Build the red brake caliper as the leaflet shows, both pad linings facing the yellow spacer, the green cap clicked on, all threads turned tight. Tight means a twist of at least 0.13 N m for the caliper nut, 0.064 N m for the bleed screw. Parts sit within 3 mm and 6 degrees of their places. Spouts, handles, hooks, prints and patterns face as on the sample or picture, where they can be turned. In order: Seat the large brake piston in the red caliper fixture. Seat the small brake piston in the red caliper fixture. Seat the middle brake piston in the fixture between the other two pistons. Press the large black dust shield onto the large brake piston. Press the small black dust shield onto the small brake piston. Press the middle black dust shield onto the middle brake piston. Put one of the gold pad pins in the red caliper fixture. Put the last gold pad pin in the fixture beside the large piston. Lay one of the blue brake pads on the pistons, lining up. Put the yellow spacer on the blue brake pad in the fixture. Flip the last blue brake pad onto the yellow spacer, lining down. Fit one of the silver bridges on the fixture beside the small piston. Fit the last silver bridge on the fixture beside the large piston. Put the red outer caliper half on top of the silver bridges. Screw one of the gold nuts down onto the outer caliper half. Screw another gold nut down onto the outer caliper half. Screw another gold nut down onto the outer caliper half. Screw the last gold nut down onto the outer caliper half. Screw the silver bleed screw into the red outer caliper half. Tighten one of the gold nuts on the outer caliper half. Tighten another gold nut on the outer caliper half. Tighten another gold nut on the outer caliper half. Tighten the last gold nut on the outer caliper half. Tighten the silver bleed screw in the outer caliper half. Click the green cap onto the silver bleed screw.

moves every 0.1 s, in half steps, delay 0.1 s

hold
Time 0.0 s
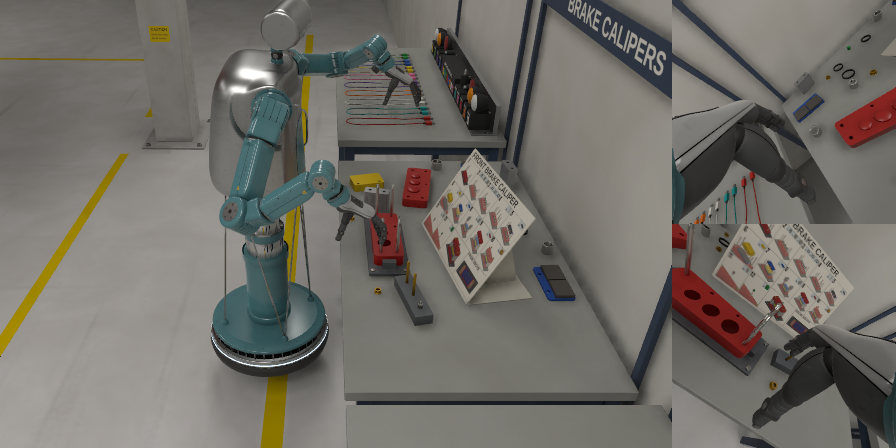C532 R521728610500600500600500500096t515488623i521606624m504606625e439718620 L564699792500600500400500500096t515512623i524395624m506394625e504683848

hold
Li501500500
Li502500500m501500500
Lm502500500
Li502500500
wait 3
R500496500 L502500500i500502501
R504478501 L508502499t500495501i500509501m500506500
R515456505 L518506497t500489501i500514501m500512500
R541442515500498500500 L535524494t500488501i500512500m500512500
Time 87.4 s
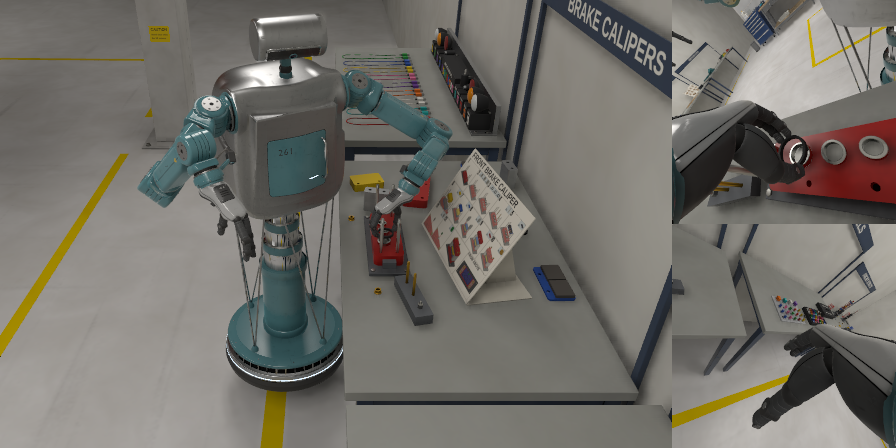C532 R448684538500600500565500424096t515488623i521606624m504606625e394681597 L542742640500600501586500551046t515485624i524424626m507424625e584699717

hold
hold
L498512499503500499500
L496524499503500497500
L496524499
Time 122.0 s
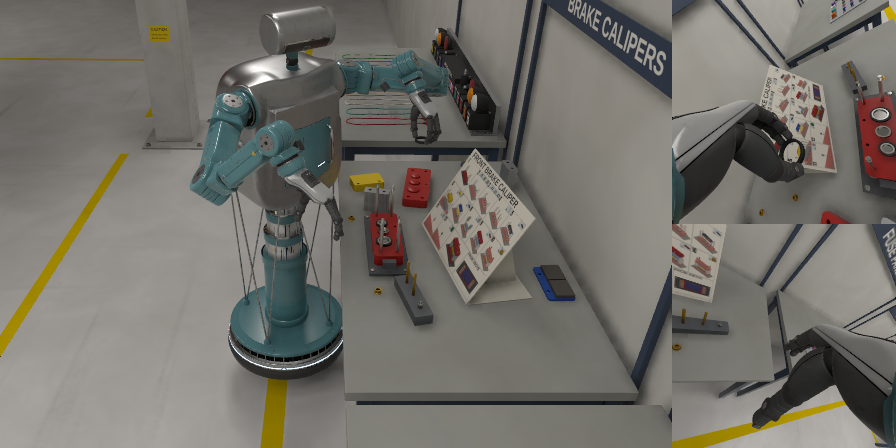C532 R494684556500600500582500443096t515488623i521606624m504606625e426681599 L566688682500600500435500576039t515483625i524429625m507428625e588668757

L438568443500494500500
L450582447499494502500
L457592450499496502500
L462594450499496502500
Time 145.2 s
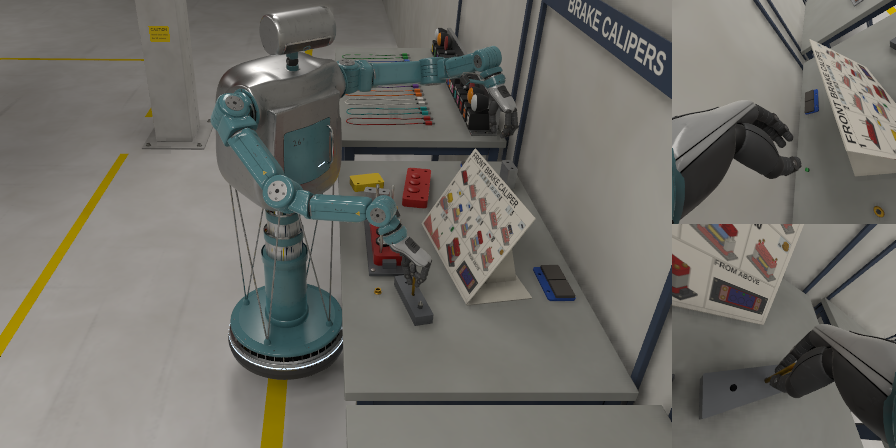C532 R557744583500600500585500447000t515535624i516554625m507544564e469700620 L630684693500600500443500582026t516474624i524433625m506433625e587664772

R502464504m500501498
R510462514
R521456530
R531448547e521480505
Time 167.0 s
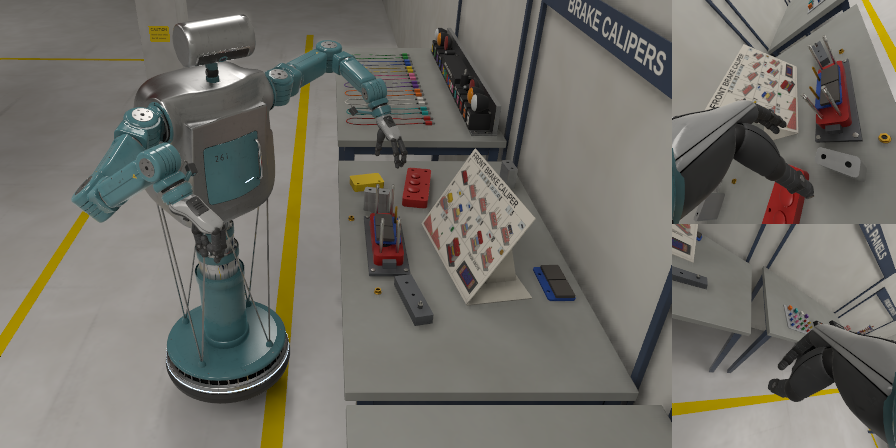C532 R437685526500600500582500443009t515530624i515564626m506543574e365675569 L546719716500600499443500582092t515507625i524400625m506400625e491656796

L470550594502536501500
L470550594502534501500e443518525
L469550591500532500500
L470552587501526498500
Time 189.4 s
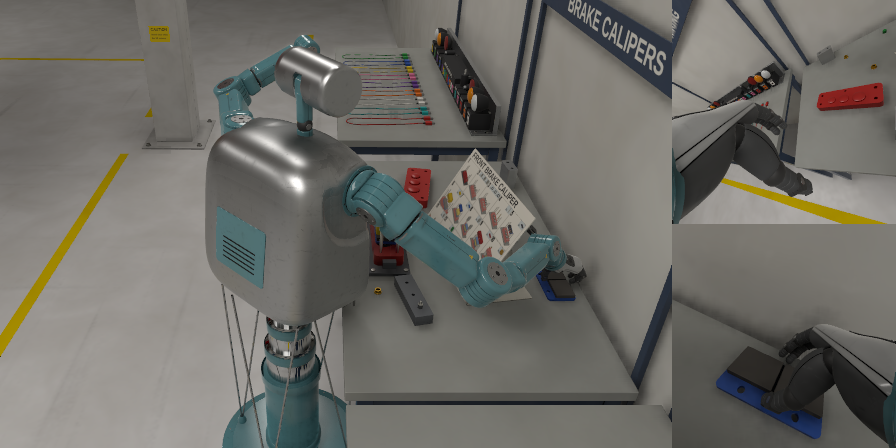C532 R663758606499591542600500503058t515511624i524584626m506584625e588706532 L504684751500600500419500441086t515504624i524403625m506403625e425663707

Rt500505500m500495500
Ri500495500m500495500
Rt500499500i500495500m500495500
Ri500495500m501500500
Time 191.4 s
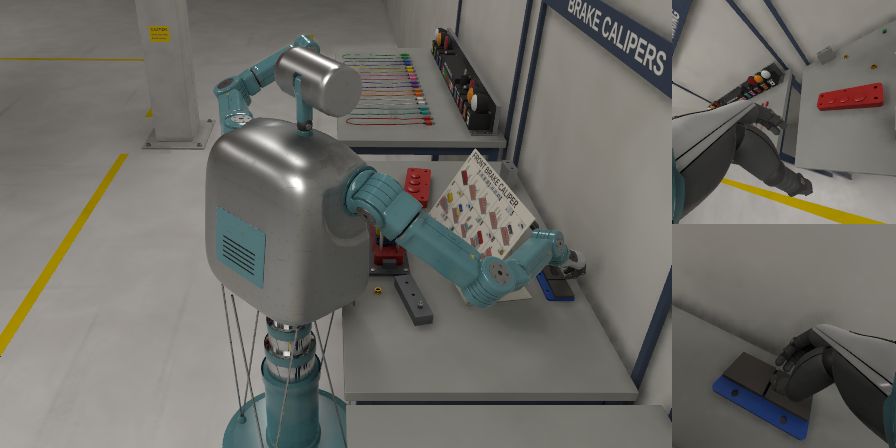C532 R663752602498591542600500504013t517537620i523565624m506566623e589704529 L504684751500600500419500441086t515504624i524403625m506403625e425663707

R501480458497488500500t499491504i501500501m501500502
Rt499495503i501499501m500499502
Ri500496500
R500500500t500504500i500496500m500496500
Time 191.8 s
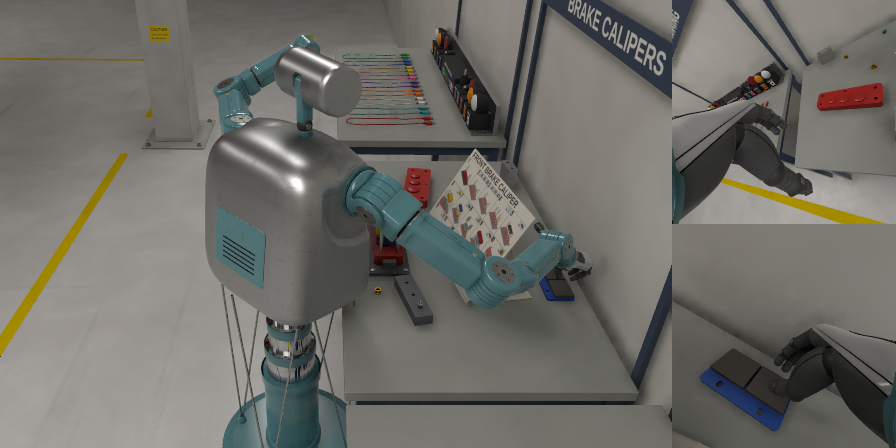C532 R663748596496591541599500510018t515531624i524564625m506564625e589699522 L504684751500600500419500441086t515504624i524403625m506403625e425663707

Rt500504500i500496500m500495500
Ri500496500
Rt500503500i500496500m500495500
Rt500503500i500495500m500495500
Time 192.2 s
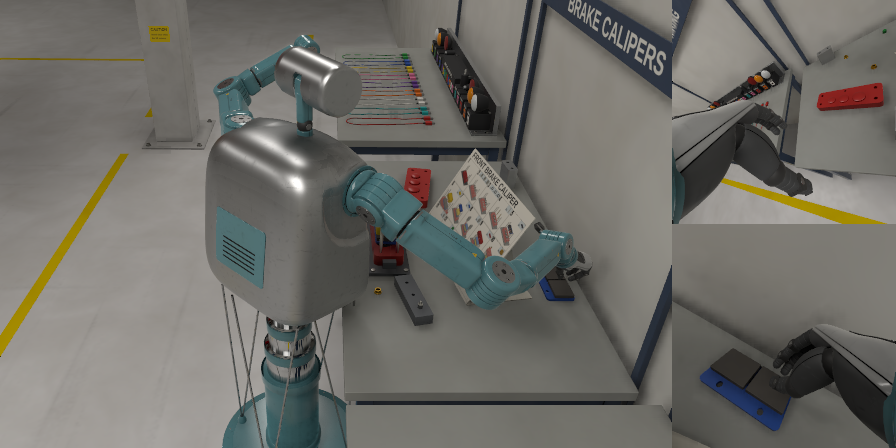C532 R663748595496591541599500510010t516535624i524560625m506560625e589699521 L504684751500600500419500441086t515504624i524403625m506403625e425663707

Rt500503500i500495500m500495500
Rt499503500i500495500m500495500
Rt499504500i500495500m500495500
R500498500498498499500t500499500i500502500m500503500
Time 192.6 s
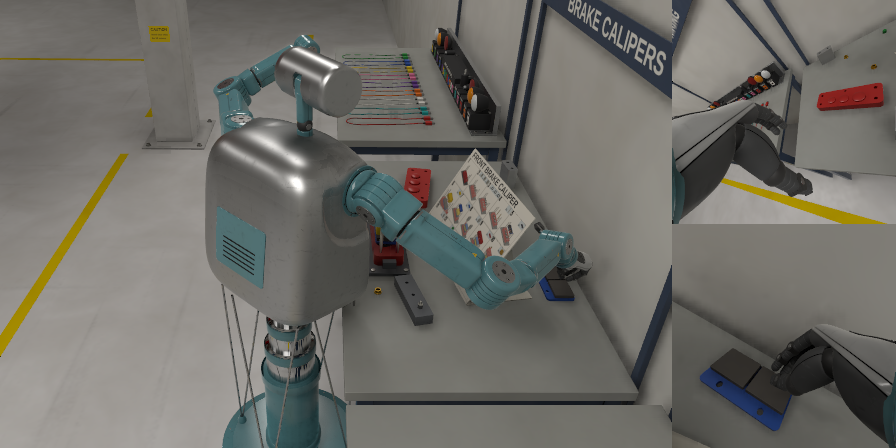C532 R663748595496591541599500510000t515538624i524554625m506553625e589699521 L504684751500600500419500441086t515504624i524403625m506403625e425663707

R500492500498494496500t500498500
R500486500495484494500
R501490498488468486500
R502496497483452480500
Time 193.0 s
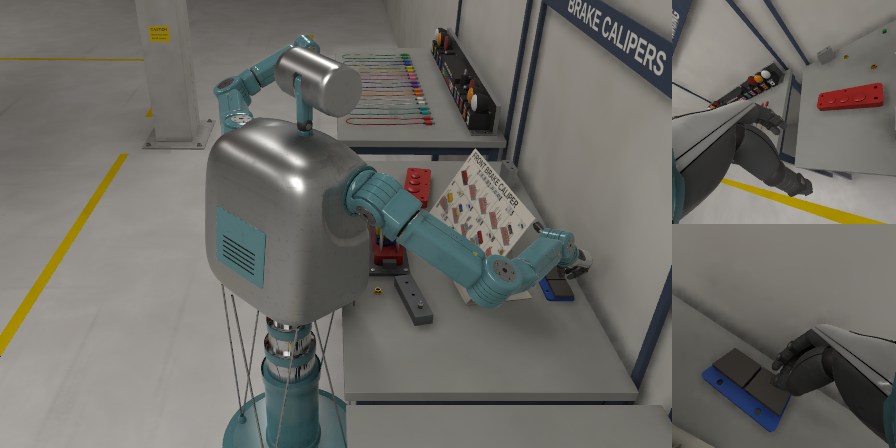C532 R663746595496593536597495522005t515537624i524557625m506557625e590697521 L504684751500600500419500441086t515504624i524403625m506403625e425663707

R501502496479442477500
R502504494478436479500
R502504497476434482500
R501504498476432485500
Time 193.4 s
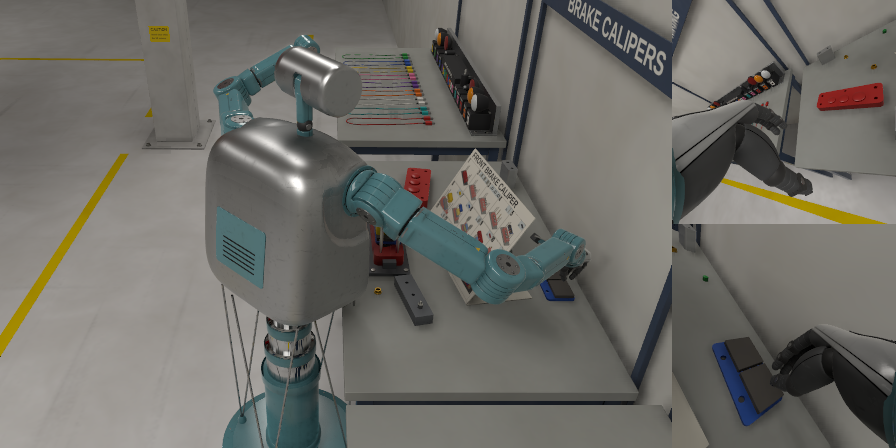C532 R663747594498598520577489563006t515536624i524557625m506558625e592694523 L504684751500600500419500441086t515504624i524403625m506403625e425663707

R501504498477432488500
R500506497477436491500
R501506496480446493500
R501504496485462497500
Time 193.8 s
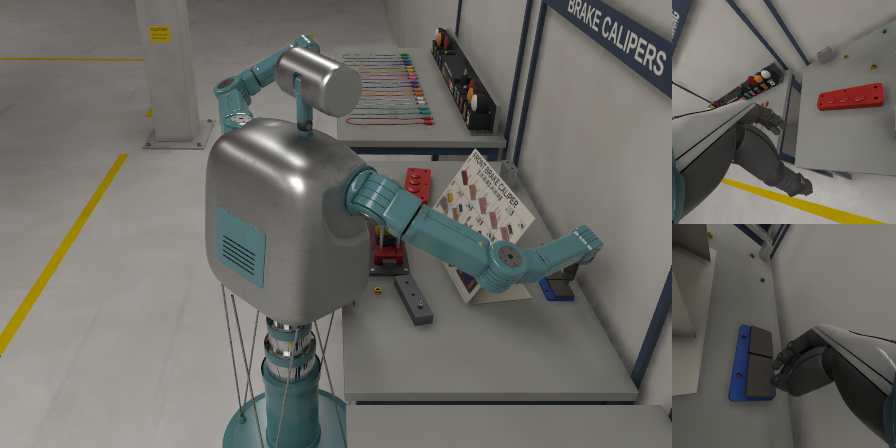C532 R664748592500600504541497591006t515536624i524557625m506558625e595694532 L504684751499600500419500441086t515504624i524403625m506403625e425663707

R501502498491480498500
R500500500
hold
hold
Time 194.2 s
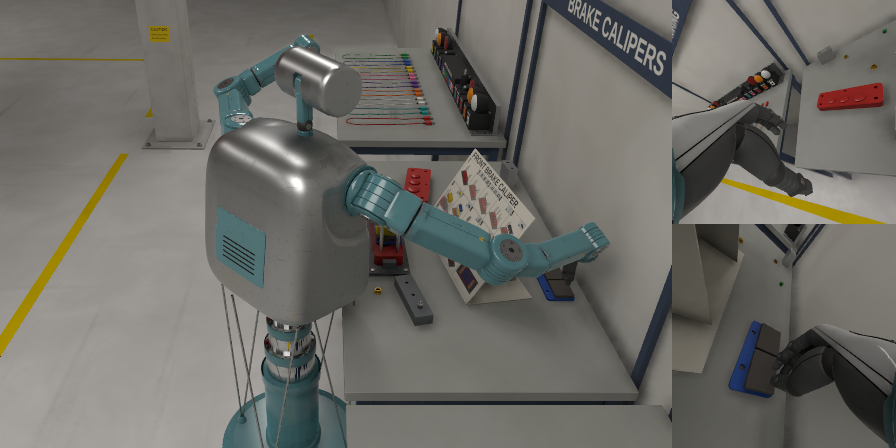C532 R664748592500600500533500594006t515536624i524557625m506558625e596693536 L504684751499600500419500441086t515504624i524403625m506403625e425663707

R500516497
R498532496
R498536496
R498528499
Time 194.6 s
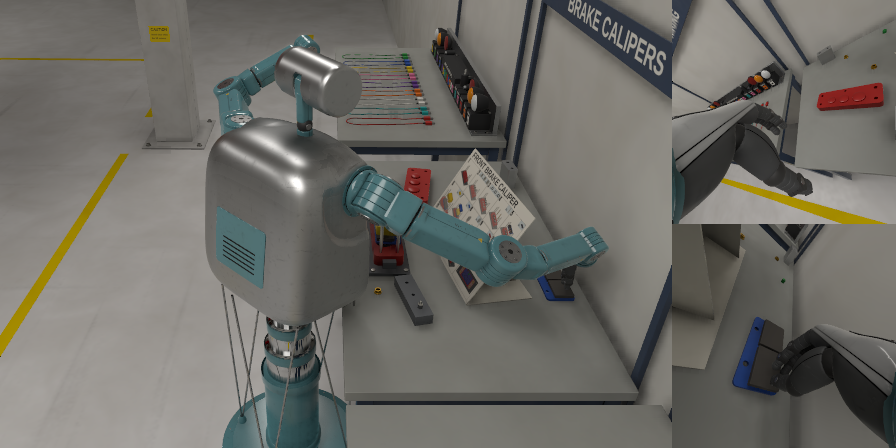C532 R663753592500600500533500594006t515536624i524557625m506558625e595695536 L504684751499600500419500441086t515504624i524403625m506403625e425663707

R500522497
R499518494
R499510487
R499512474
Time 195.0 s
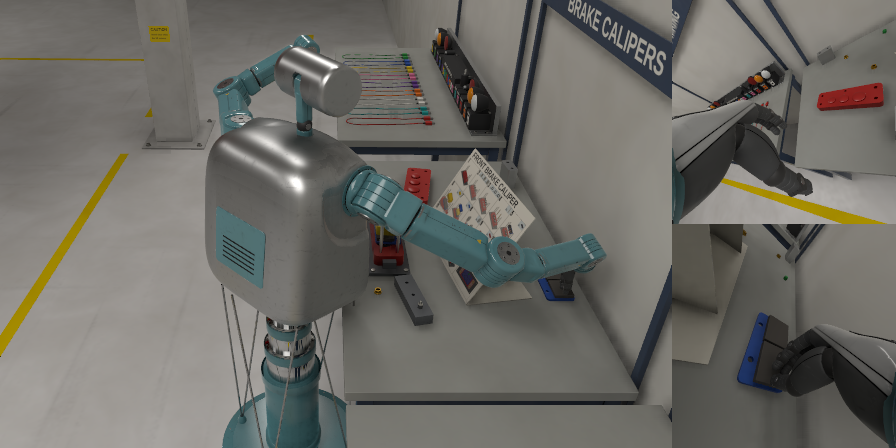C532 R663756591500600501533499594005t515537624i524558625m506558625e595696537 L503684751500600500419500441086t515504624i524403625m506403625e425663707

R499512464i499500500
R498512462
R497512463i499499500
R497512463
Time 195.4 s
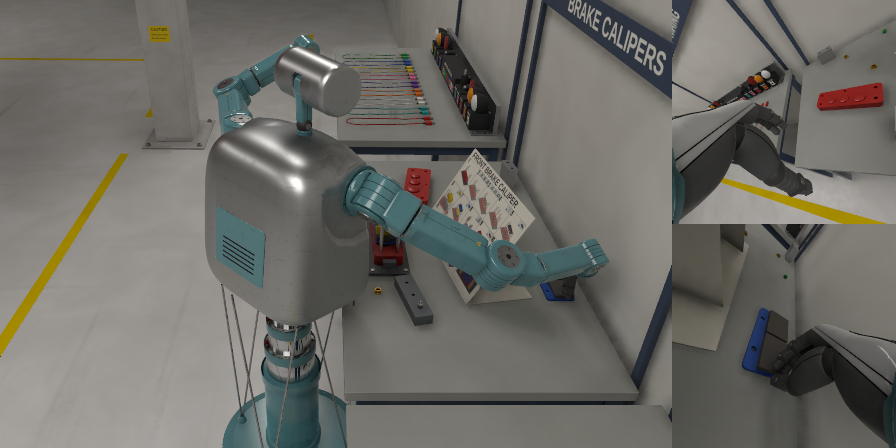C532 R663756585500600501533499594007t515537624i524559626m506558625e594696532 L504684751500600500419500441086t515504624i524403625m506403625e425663707

R498512462i500498499
R499508464
R499498467
R498498469
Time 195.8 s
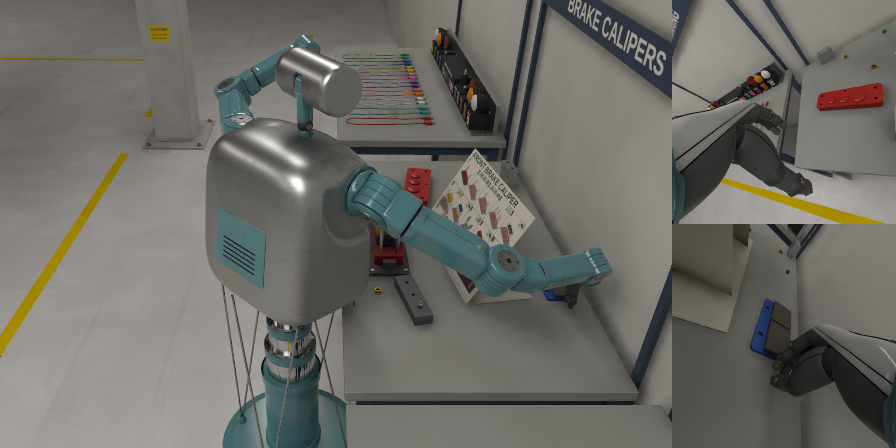C532 R663757577500600500533500594006t515536624i524557625m506558625e593696528 L504684751500600500419500441086t515504624i524403625m506403625e425663707

R498500469
R499500467i500501501
R500498470
R500500470
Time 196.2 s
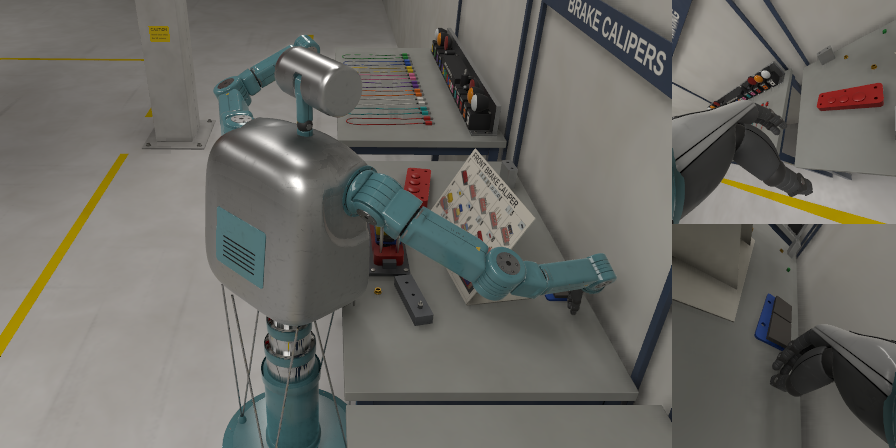C532 R663757571500600500533500594006t515536624i524558626m506558625e592695524 L504684751500600500419500441086t515504624i524403625m506403625e425663707

R499500467
R499500467
R498500469
R498500469
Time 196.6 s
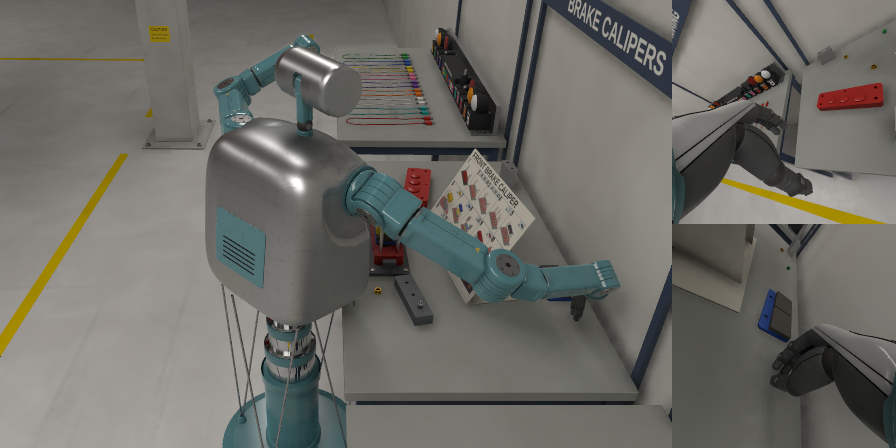C532 R662757564500600500533500594006t515536624i524558626m506558625e591694521 L504684751500600500419500441086t515504624i524403625m506403625e425663707

R498500469
R498502469
R500498470
R500494473
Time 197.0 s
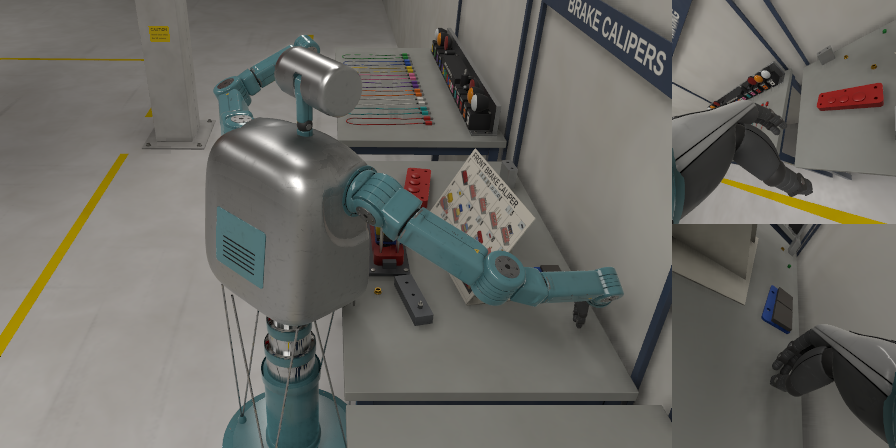C532 R662757557500600500533500594006t515536624i524558626m506558625e590693518 L504684751500600500419500441086t515504624i524403625m506403625e425663707

R500482483
R499470494
R500460500
R500462500
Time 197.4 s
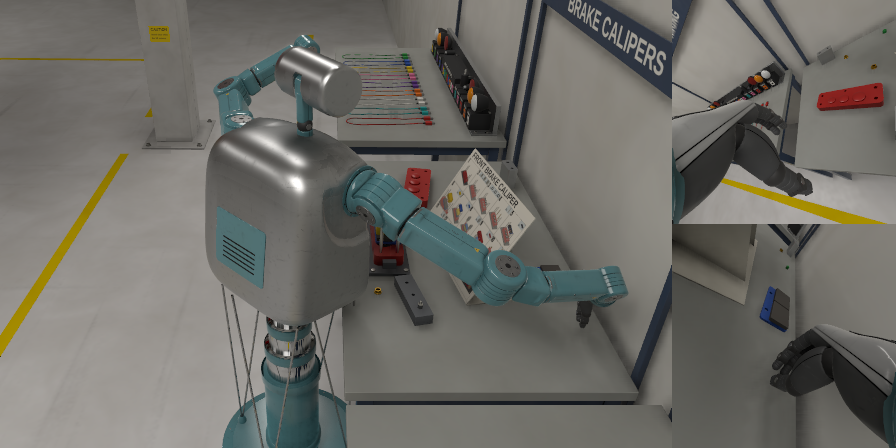C532 R662751555500600500533500594006t515536624i524558626m506558625e590690515 L504684751500600500419500441086t515504624i524403625m506403625e425663707

R500476500
hold
hold
hold
R499500519504510501500t500494500i500505500m500506500e498494493
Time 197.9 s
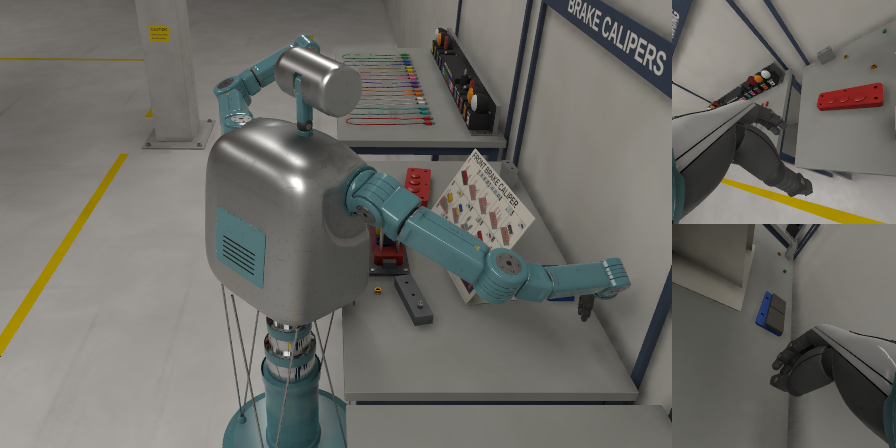C532 R662748555500600500533500594006t515536624i524558626m506558625e590688514 L504684751499600500419500441086t515504624i524403625m506403625e425663707

R499500539507524500500t500488500i500511500m500511500e493494485
R499502552512544501500t500484500i500516500m500516500e494490478
R500502557515558503500t500482500i500518500m500518500
R501502556518564506500t500481500i500518500m500518500
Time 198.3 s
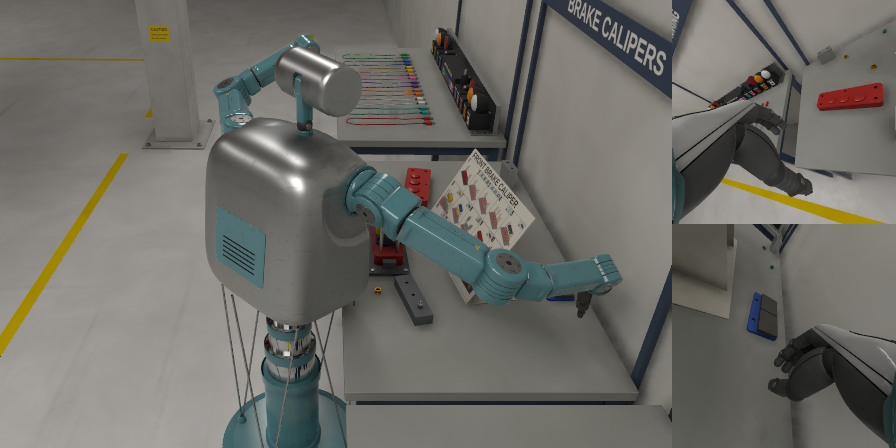C532 R662749564500600505554496584031t515524624i524570626m506570625e588686510 L504684751499600500419500441086t515504624i524403625m506403625e425663707

R500502554520562507500t500484500i500515500m500515500
R497500555520560510500
R497500558519560511500e496530512
R500500557519564514500e491562526
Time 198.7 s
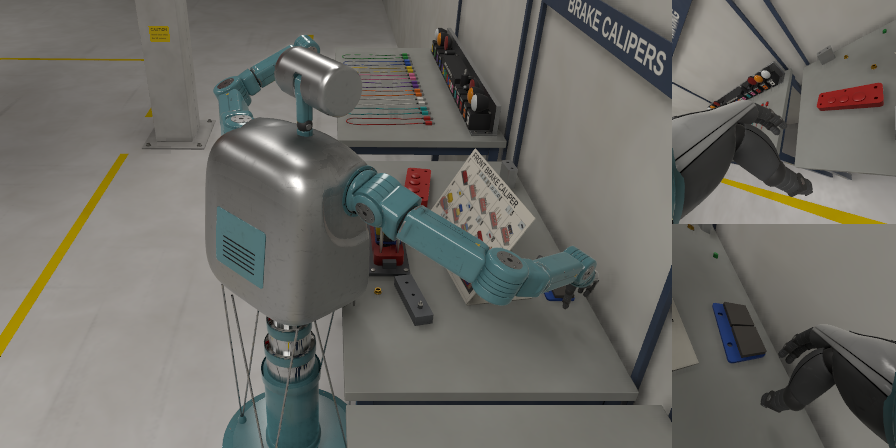C532 R662749576499598519585491553065t515507624i524587626m506587625e588687510 L504684751499600500419500441086t515504624i524403625m506403625e425663707

R501504556520568517500
R503502557518564516500
R502500554513546512500
R502498544508528509500
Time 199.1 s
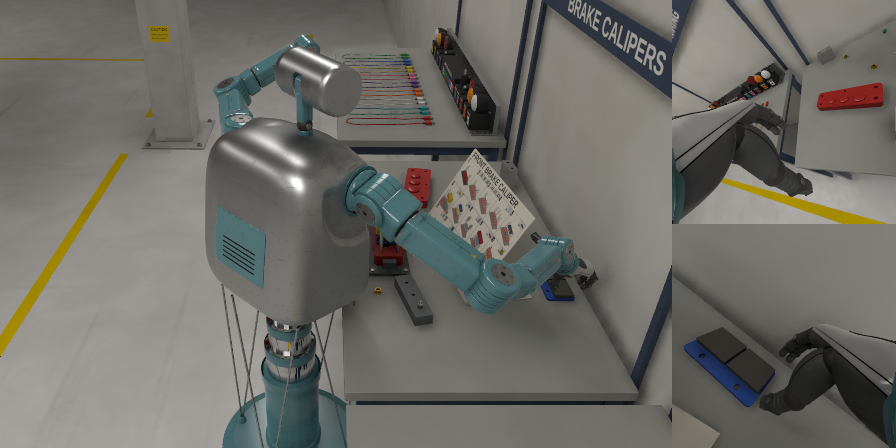C532 R662749588499595532600497510067t515506624i524588626m506588625e587700519 L504684751499600500419500441086t515504624i524403625m506403625e425663707

R501500523505514504500
R500500507
R500500500500500500500
R500500500
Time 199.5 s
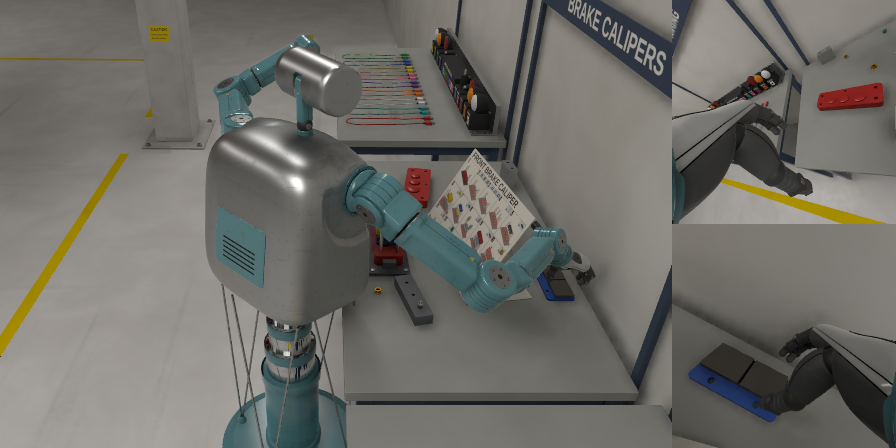C532 R662749593500594535600500500067t515506624i524588626m506588625e587702522 L504684751499600500419500441086t515504624i524403625m506403625e425663707

hold
R501510506
R502522511
R502528514
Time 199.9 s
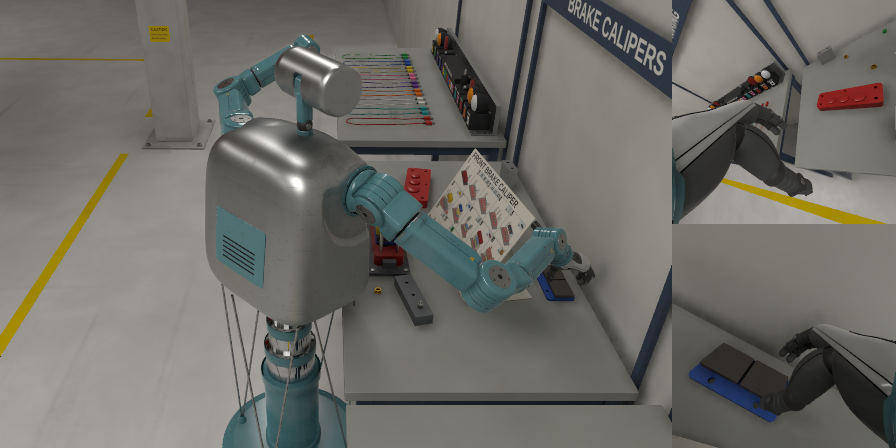C532 R662750594500594535600500501067t515506624i524588626m506588625e587703524 L504684751500600500419500441086t515504624i524403625m506403625e425663707

R501530513
R500528510
R498528509
R499520504
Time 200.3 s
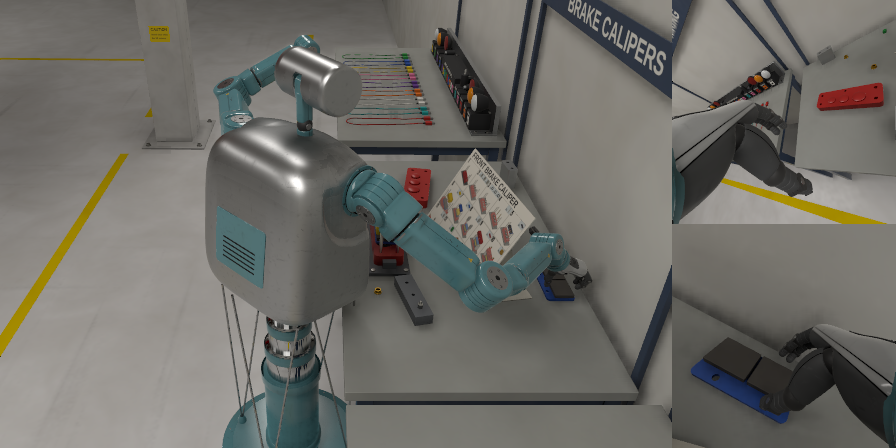C532 R662756596500594535600500501067t515506624i524588626m506588625e586706527 L504684751499600500419500441086t515504624i524403625m506403625e425663707

hold
hold
hold
Rt500505500i500498499m500496500
Rt500506500i500497499m500495500
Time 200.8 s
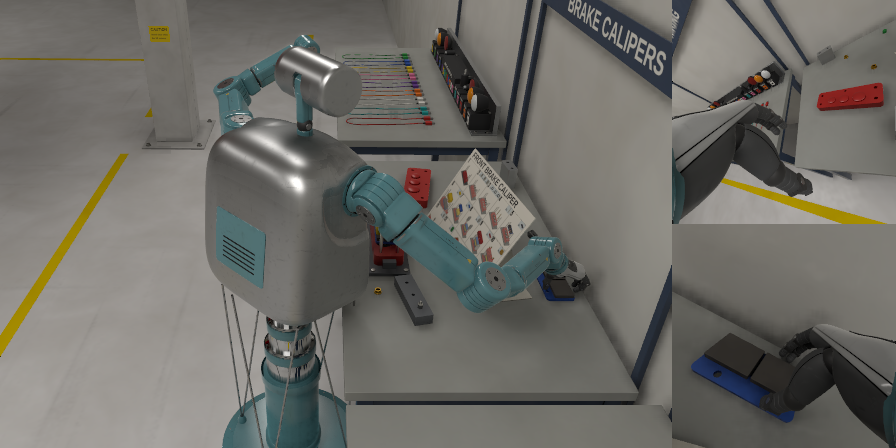C532 R662758596500594534600500501067t515506624i524588626m506588625e586707527 L504684751500600500419500441086t515504624i524403625m506403625e425663707

R500502500t500506500i500496500m500495500
Rt500505500i500494500m500495500
Rt500504500m500495500
Rt500504500i500495500m500495500
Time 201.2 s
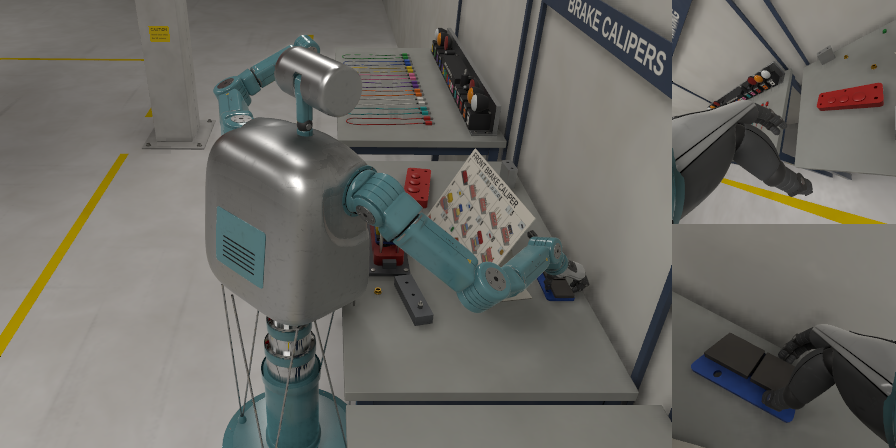C532 R662758596500594534600500501053t515513624i524581625m506581625e586707528 L504684751499600500419500441086t515504624i524403625m506403625e425663707

Rt500504500i500495500m500500499
R500500500t500504500i500501500m500501500
Ri500498500m500497500
Rt501511498i500494499m500493499
Rt501517497i499490499m500490498
Rt501517497
Rt501518497i499490499m499490498
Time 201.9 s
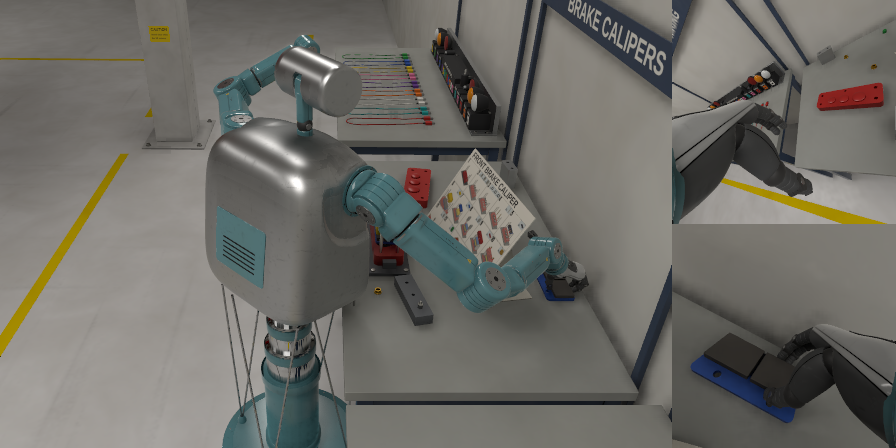C532 R662758596500594534600500501048t515516624i524579625m506579625e586707528 L504684751499600500419500441086t515504624i524403625m506403625e425663707

Ri499490499
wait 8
R500500480
R500500460
R498500442
R500500436
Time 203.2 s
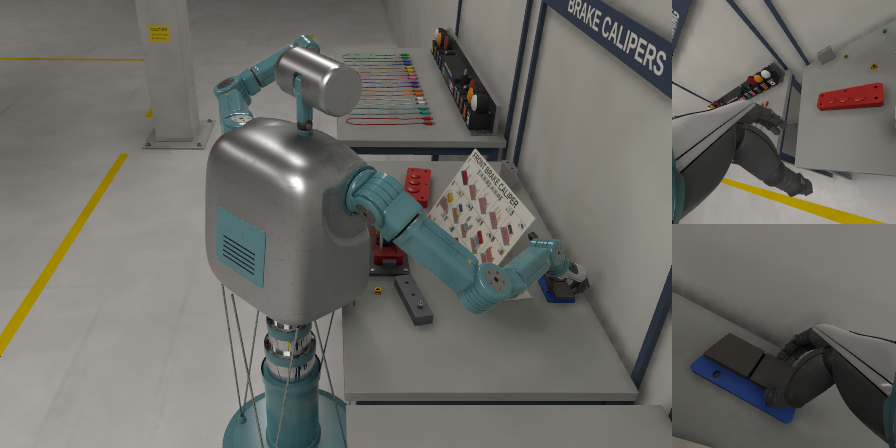C532 R662758592500594535600500501048t515516624i524578625m506579625e585705522 L504684751500600500419500441086t515504624i524403625m506403625e425663707

R500500433
R500500433
R500500433
R499500434
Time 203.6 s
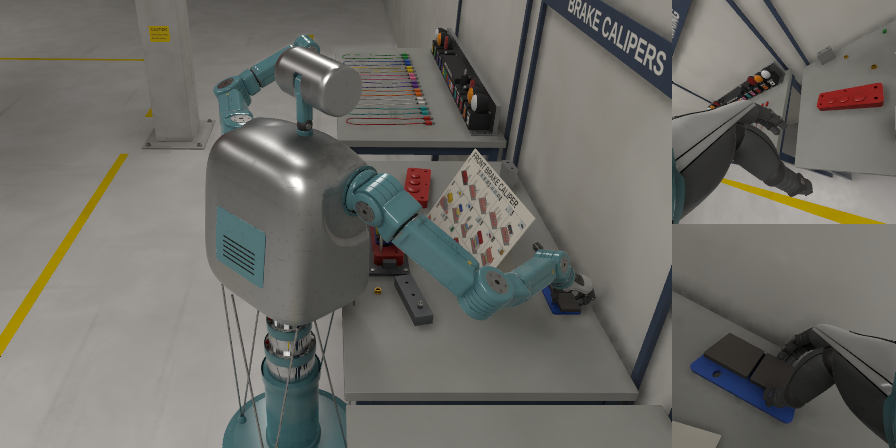C532 R662758580500594535600500501048t515516624i524578625m506579625e584701515 L504684751500600500419500441086t515504624i524403625m506403625e425663707

R499500434
R500500436e497454463
R501500438
R500500446
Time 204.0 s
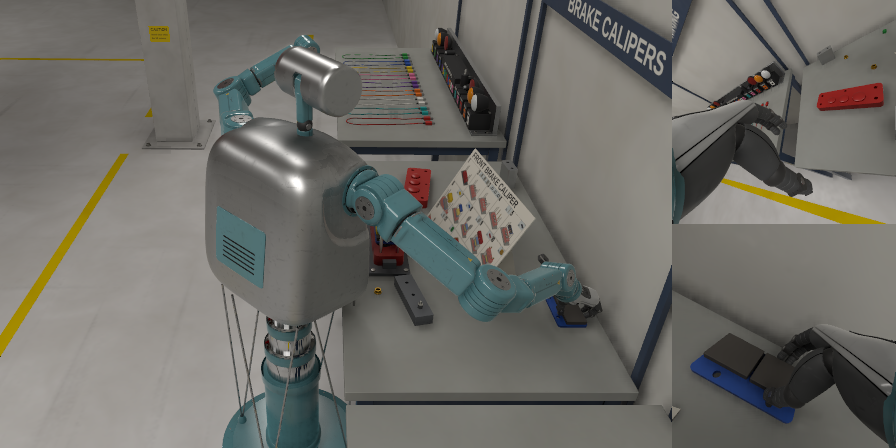C532 R662758568500594535600500501048t515516624i524578625m506579625e582693506 L504684751500600500419500441086t515504624i524403625m506403625e425663707

R501500466
hold
hold
hold
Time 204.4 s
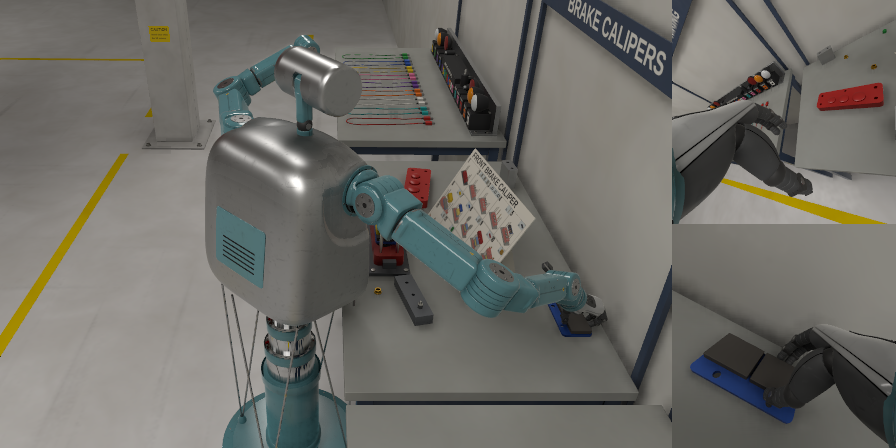C532 R662758560500594535600500501048t515516624i524578625m506579625e582688503 L504684751500600500419500441086t515504624i524403625m506403625e425663707

Rt500514498i499493499m500493499
R500498500t500505500i500498500m500498500
Rt500499500i500501500m500501500
Rt500499500i500501500m500501500
Rt500498500i500502500m500502500
Rt500498500i500502500m500502500
Rt501494500i500506500m500506500
R500498500t501492500i500508500m500507500
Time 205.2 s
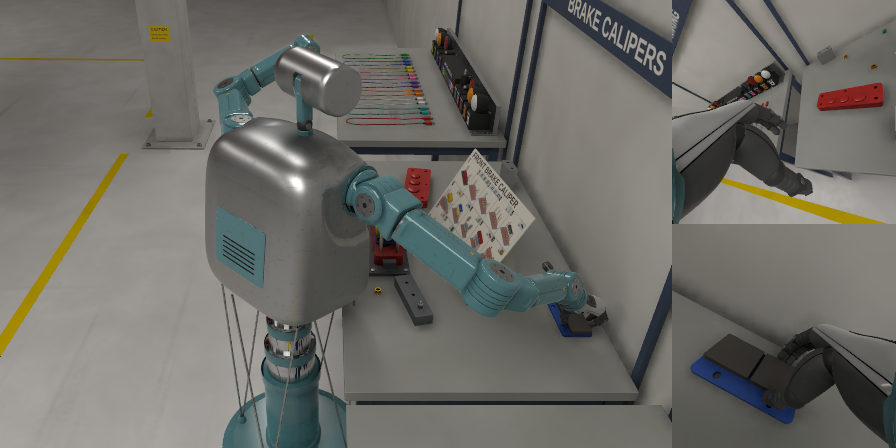C532 R662758560500594534600500501054t515512624i524581625m506581625e582688503 L504684751500600500419500441086t515504624i524403625m506403625e425663707

R499484502m500506500
R499468504497498500500
R500456510486498499500t500499500i500501500
R500450520474500501500
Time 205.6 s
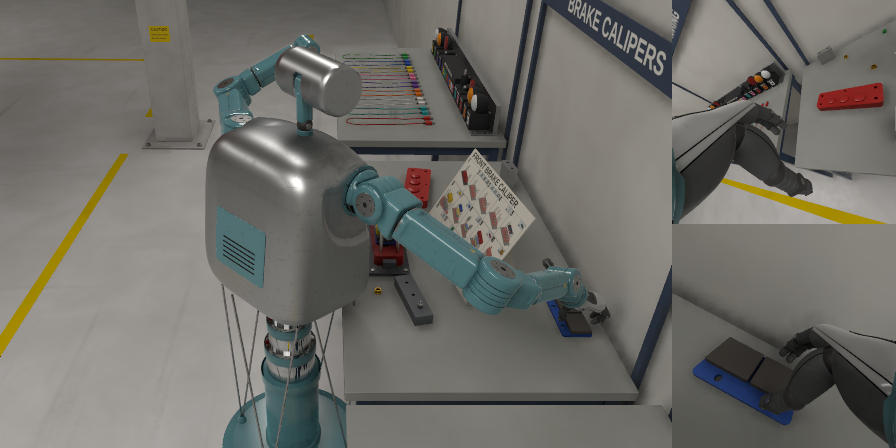C532 R662754561499595533600500502068t516505624i524588625m506588625e583684502 L504684751500600500419500441086t515504624i524403625m506403625e425663707

R501448533464502501500
R500450540460500500500
R499460539466500499500
R499476532476500499500
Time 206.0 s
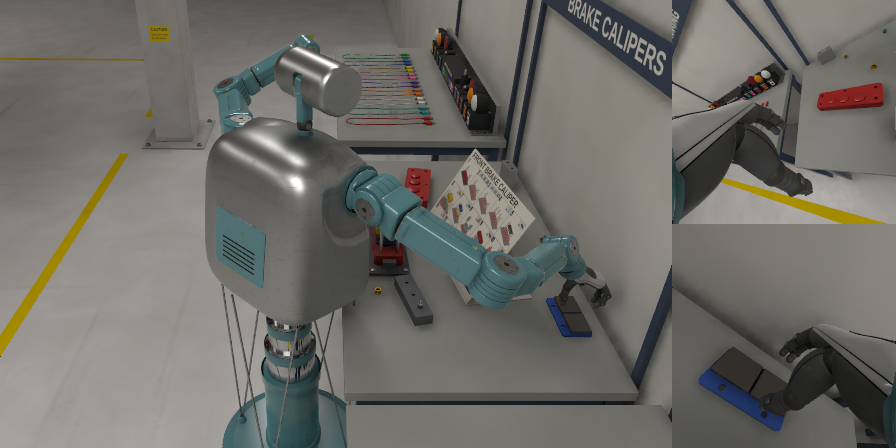C532 R662743567500600508600500501068t515505624i524588625m506588625e588688510 L504684751499600500419500441086t515504624i524403625m506403625e425663707

R500500520
R500518510496500499500
R499520502
hold
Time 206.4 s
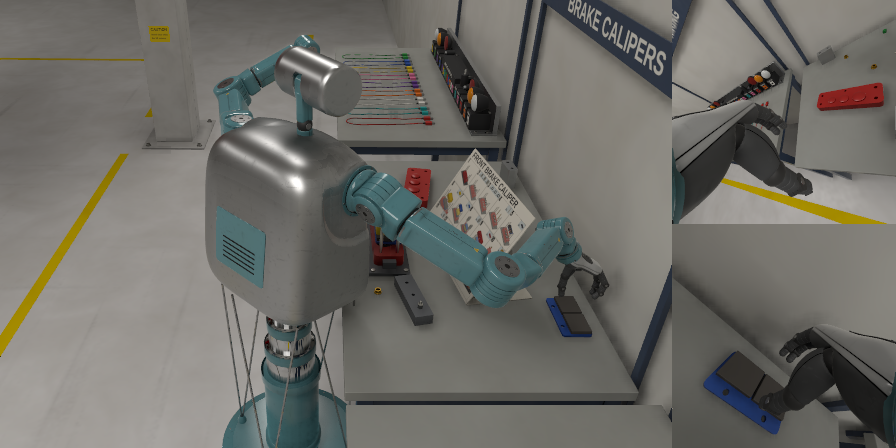C532 R661744570500600500600500501068t515505624i524588625m506588625e589692514 L504684751499600500419500441086t515504624i524403625m506403625e425663707

R500502500
hold
hold
R500518500
R498536499
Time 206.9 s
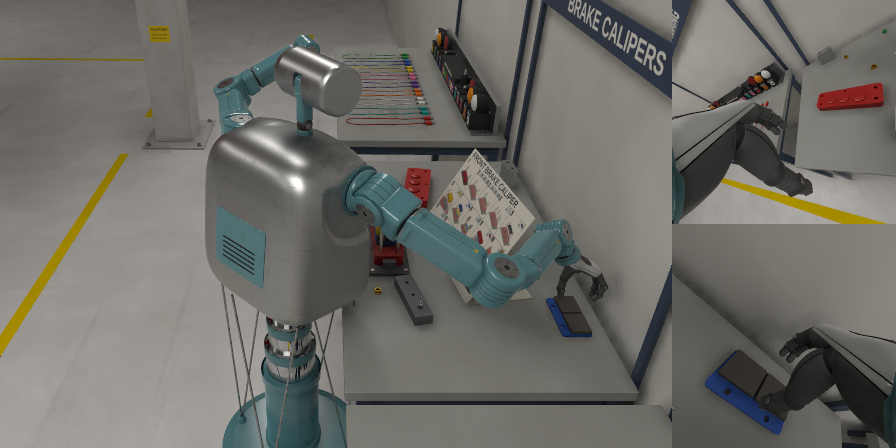C532 R662745570500600500600500501068t515505624i524588625m506588625e588692514 L504684751500600500419500441086t515504624i524403625m506403625e425663707

R498550499500498497500
R500552497
R498548499
R500538500
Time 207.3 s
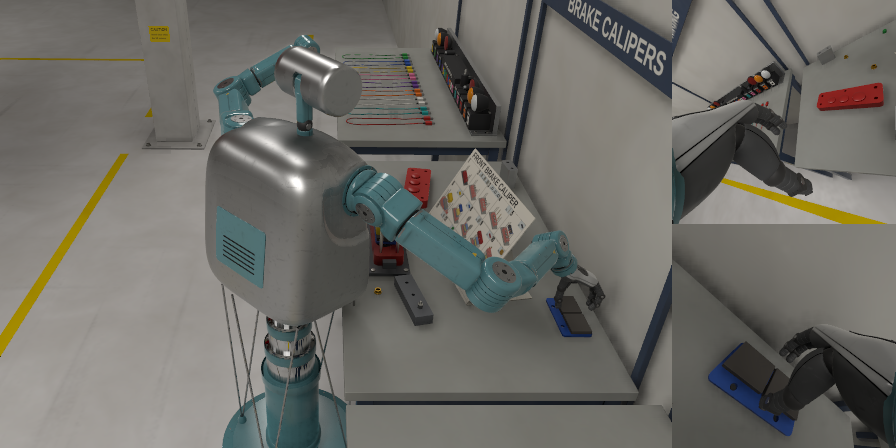C532 R661755570501600500600499502068t515505624i524588625m506588625e587697516 L504684751500600500419500441086t515504624i524403625m506403625e425663707

R500522500
hold
hold
R500502500t500503500i500497500m500497500
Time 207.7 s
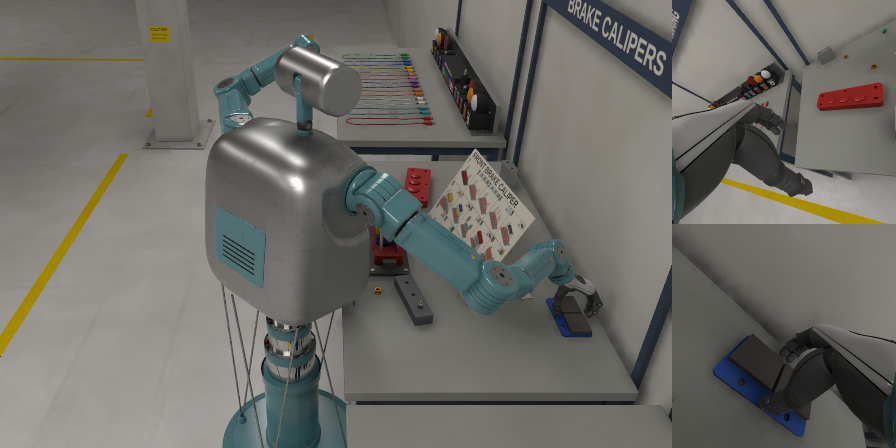C532 R661758570501600500600499502068t516505624i524588625m506588625e586698516 L504684751500600500419500441086t515504624i524403625m506403625e425663707

Rt500505500i500495500m500495500
Ri500495500
Rt500505500i500495500m500495500
Rt500505500i500495500m500495500
Ri500495500m500495500
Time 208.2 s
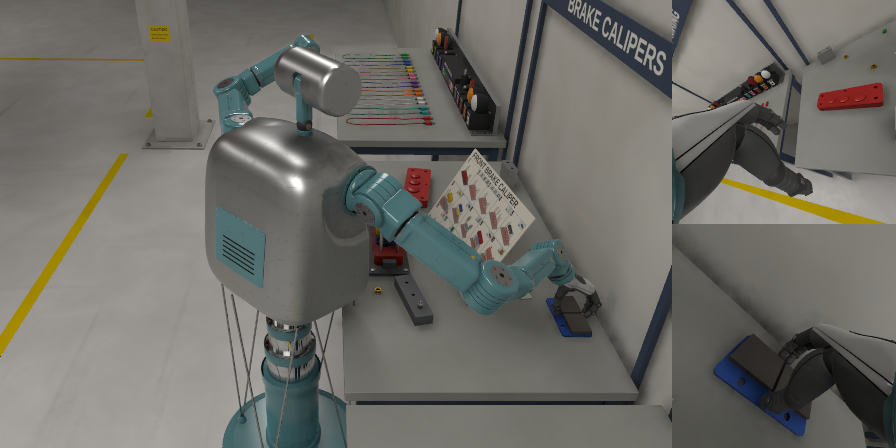C532 R661759570501600500600499502059t515508624i524582625m506582625e586698516 L504684751500600500419500441086t515504624i524403625m506403625e425663707

Rt500505500i500495500m500495500
Rt500505500i500501500m501500500
Rt500505500i500501500m500501500
Rt500505500
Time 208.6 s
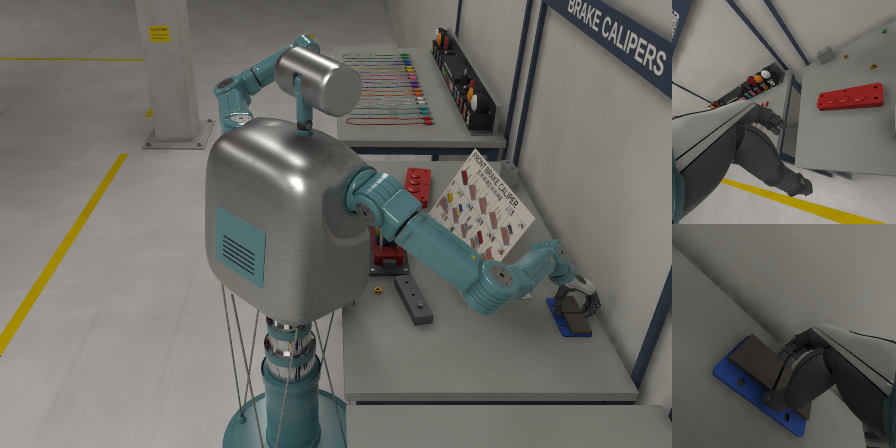C532 R661758570501600500600499502053t515512624i524581625m507581626e586698516 L504684751500600500419500441086t515504624i524403625m506403625e425663707

Rt500505500
Rt500505500
Rt500505500
hold
Ri500498500m500497500
Rt501515498i499492499m500492498
Rt502526495i499487499m500487497
Rt502529493i499486498m500486496
Rt502530493i499485498m500485497
Rm499485496
Ri499485497
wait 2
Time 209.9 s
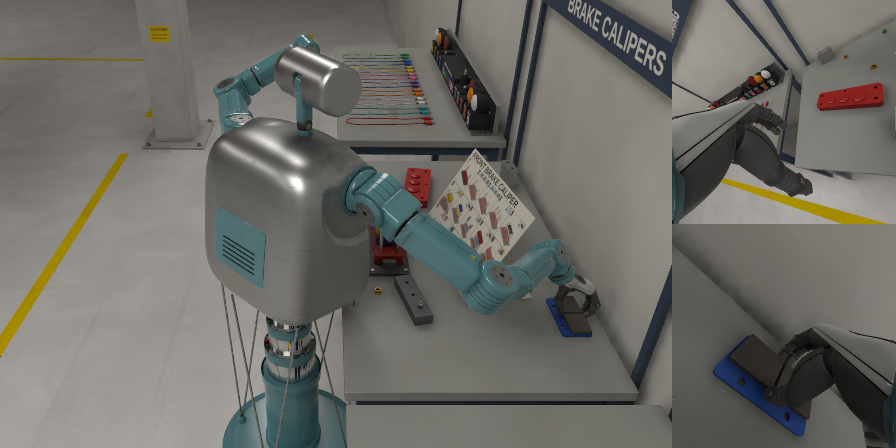C532 R661758570501600500600499502047t515516624i524578625m506579625e586698516 L504684751500600500419500441086t515504624i524403625m506403625e425663707

R500494500 L501500486497500500500t500503500i500496500m500496500
R500482500 L501500471493498500500
R501462498 L500500460484494501500m500497500
R503438500 L497502453474488501500
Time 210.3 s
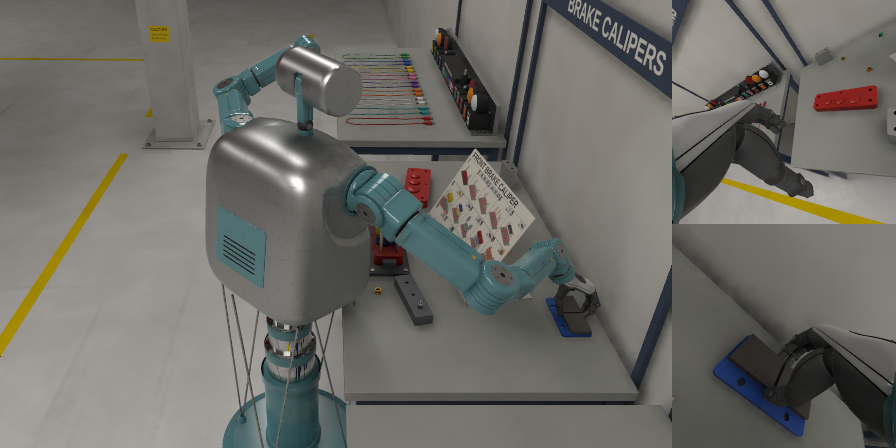C532 R661756569501600500600499502047t515516625i524578625m506578625e587697515 L504684746499600495420496440092t515507624i524399625m506400625e424663707

R502412501 L500502450462484502500
R502396501 L500504450453482503500
R502380501 L501504451449482505500
R499372502 L501504451448482506500
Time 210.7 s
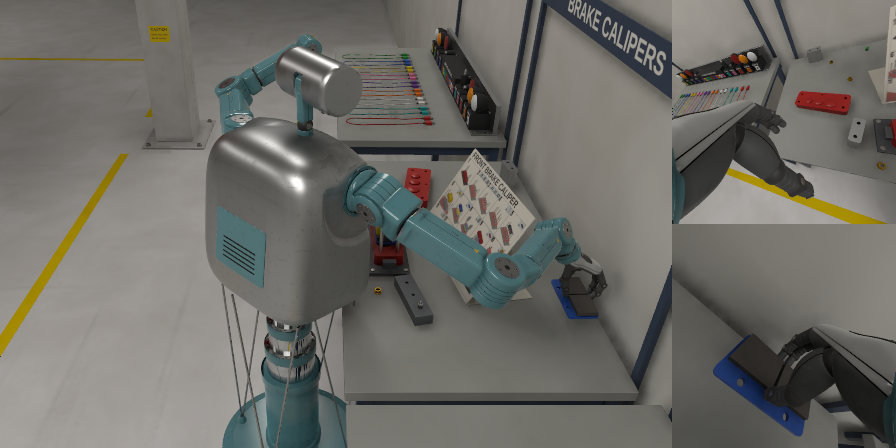C532 R662736570501600500600499502047t515516625i524578625m506578625e589689513 L504684734500593464429475435093t515507624i524399625m506400625e427663707

R499366502 L504506451448482509500
R500366500500500500500 L510508450447484511500
R500366500 L514508451449484512500
R500366500 L518506451448484514500
